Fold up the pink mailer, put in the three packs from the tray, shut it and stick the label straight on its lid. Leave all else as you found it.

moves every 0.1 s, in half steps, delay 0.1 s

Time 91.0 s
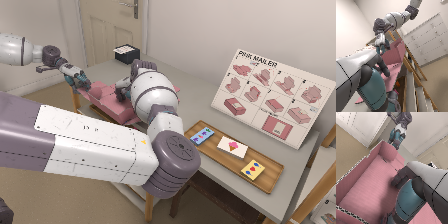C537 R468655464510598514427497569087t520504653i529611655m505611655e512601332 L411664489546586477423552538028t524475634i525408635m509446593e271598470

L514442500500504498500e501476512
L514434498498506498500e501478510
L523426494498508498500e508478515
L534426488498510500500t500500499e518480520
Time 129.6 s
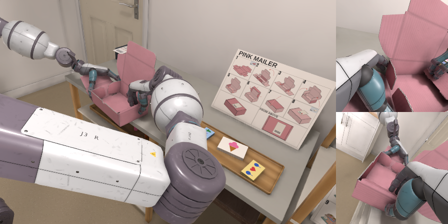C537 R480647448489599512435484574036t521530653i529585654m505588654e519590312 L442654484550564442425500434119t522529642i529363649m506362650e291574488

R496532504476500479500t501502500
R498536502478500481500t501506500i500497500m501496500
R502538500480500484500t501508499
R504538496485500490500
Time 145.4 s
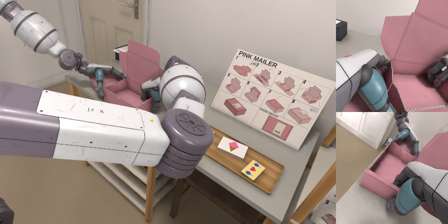C537 R495654461503600500423503563006t521546651i529571653m506572652e517588336 L450654490562564455441501419119t521526644i531360649m506368652e313549495

L500502500
R500506500
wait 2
Lt498499500i500506502
Lt499500500i500501500
Lt500501500i500499500m500499500
Lt500501499i500499500m500499499
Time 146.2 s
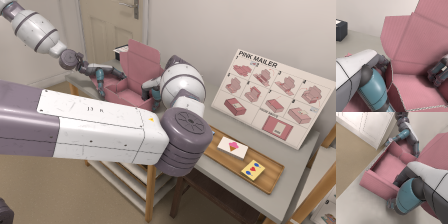C537 R496654461504600500422503563005t521546652i529571653m506572652e517588337 L450654490562564455442501419119t521526644i531358648m506368652e314549495

Lt498501499m500498499
Lt501502498i500500499
Lt500505498i500497497m500494497
Rt500521492m501489494 Lt501509495i499494493m499491493
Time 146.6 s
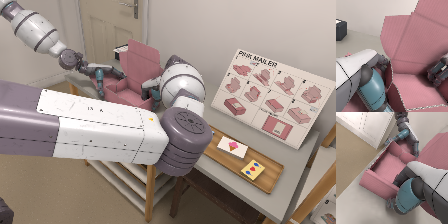C537 R496654461504600500422503563005t521546652i529571653m506572652e517588337 L450654490562564455441501419119t521529642i531357647m506366651e314549495

Lt500509492i499489489m499485488
Lt500509492i499490490m499484488
Lt500506494i500491492m500487491
Lt500505495m500491493
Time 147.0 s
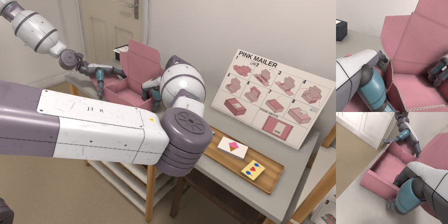C537 R496654461504600500422503563005t521546652i529571653m507571651e517588337 L450654490562564455441501419119t521541634i530346636m506349639e314549495

Lm500495497
Lt500501498
Lt500499501
Lt500498502
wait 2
Lt500499500
hold
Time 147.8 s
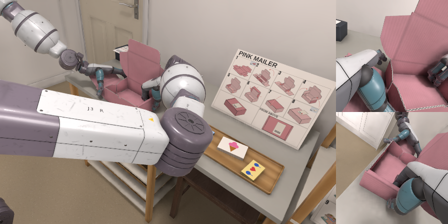C537 R496654461504600500422503563005t521546652i529571653m507571651e517588337 L450654490562564455441501419119t521542632i530342633m506342634e314549495

L498496504
L489488509
L478478516
L469470523
L460460530
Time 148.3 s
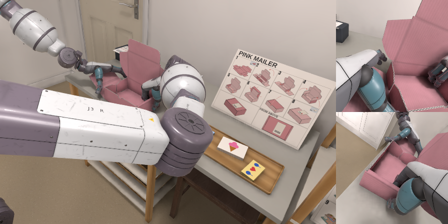C537 R496654461504600500422503563005t521546652i529571653m507571651e517588337 L448652492562564455441500419119t521542632i530342633m506342634e310547495

L454450535
L450448537
L452450535
L463462526
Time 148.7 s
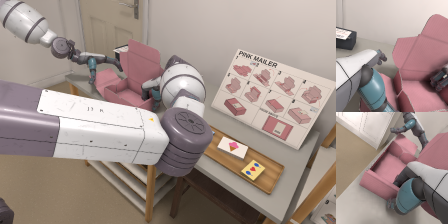C537 R496654461504600500422503563005t521546652i529571653m507571651e517588337 L439642499562564456442501419119t521542632i530342633m506342634e297543493

L482480514
hold
L502502500
hold
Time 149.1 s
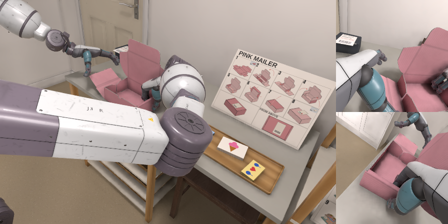C537 R496654461504600500422503563005t521546652i529571653m507571651e517588337 L434637502562564455441501419119t521542632i530342633m506342634e290542491

L500500498504504500500t500497503i500504504m500504504
L501496494512512499500t500494507i500508506m500508506
L501492490518518498500t500490509i500510509m500510509
L501490488522522498500t500489509i500511509m500511509
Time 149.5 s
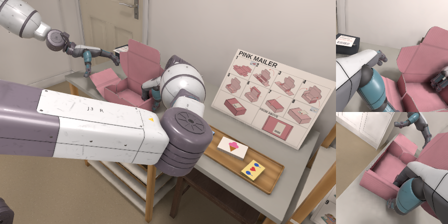C537 R496654461504600500422503563005t521546652i529571653m507571651e517588337 L434637502561566456438504421119t521539635i530346636m506346638e289543490

L502488486526526499500t500490506i500511508m500511508
L502488484528526497500t500493504i500511508m500511507
L500490484527526497500t500496502i500511507m500511507
L502488482527526497500t500497502i501499499m500511506
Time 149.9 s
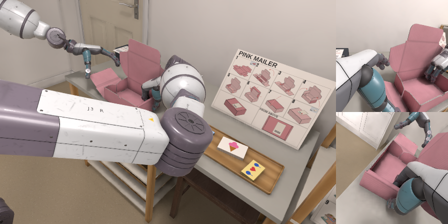C537 R496654461504600500422503563005t521546652i529570653m507571651e517588337 L434635499554573459426518435119t521526644i529359647m506359648e284551489

L502488482526528499500t500497502i501497497m500511504
L502488482526528499500t500494503m500511501
L502490482527528497500t500492504m500511500
L502490480527528497500t500496503m500511500
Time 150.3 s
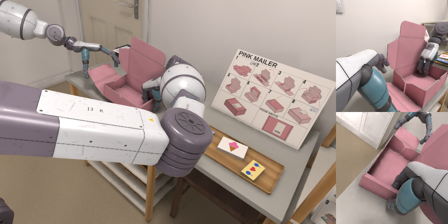C537 R496654461504600500422503563005t520544652i529569653m507570651e517588336 L433632497548580464416530454119t521521648i528357645m506374654e279561486

Ri501489496 L504490480528528499500t500502499m500511501
L504490480528528499500m500511500
L504490480528530499500m500511500
L504492480526530499500m500511500
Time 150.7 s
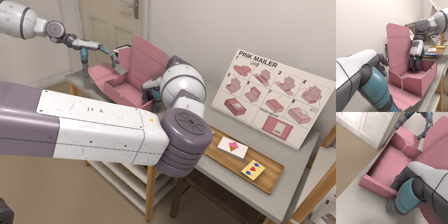C537 R496654461504600501422502563004t520544652i530568653m507570650e517588336 L433630493543586473410538477119t523521648i528357645m506388655e278565485

L508490479526528499500m500511500e513500506
Rt501523492i499488496m500489495 L513494475528526501500m500511500
L519494472528526505500m500511500
L526498467527526507500m500511500
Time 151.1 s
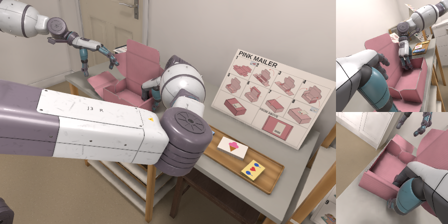C537 R496654462504600500422503563004t521546652i530569653m507570651e517588337 L434629489539590482409540502119t522522648i530358646m506402655e280566486

L530500463527526509500m500510500
L537502460527524509500t500491503i500505502m500500499
L543502458527524511500t500498501i500501501m500501500
L543504456529524513500t500497502i500503503m500503500e568474524
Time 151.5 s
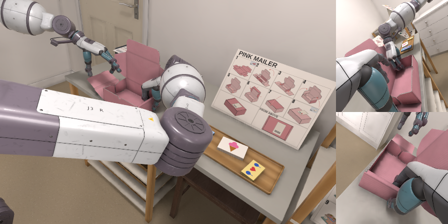C537 R496654461504600500422503563004t521546652i530569654m507570651e517588337 L439629483533594493409534524115t522522648i530358646m506414655e289564489

L545504455529522513500t500497502i500505504e574470522
L549506453529522511500t500492504i500510506e582476519
L560508450527522511500t500490503i500511505e593480518
Rt502521492i499487494m499488493 L570512445523518511500t500490502i500511504e605484516
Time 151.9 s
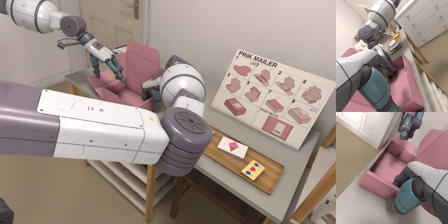C537 R496654461504600500422503563004t521546652i530569654m507570651e517588337 L447630475525597507412519544106t522516651i530363650m506416654e304559494

L578514446519514510500t500490501i500511502
L576514452515510508500t500490500i500509500
L558512464509506505500t500490500i500509500
L528504483t500490500i500509500
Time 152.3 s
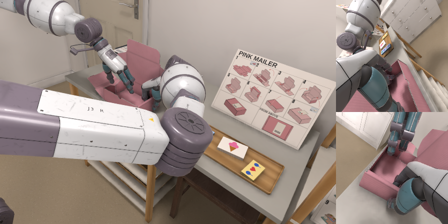C537 R496654461504600500422503563003t520546652i529569653m505570651e517588337 L463633464519596521418504557082t522501654i530380655m506416654e326557496

L506500497t500490500i500510500
Lt500489500i500510500
Lt500489500i500510500
Lt500489500i500511500
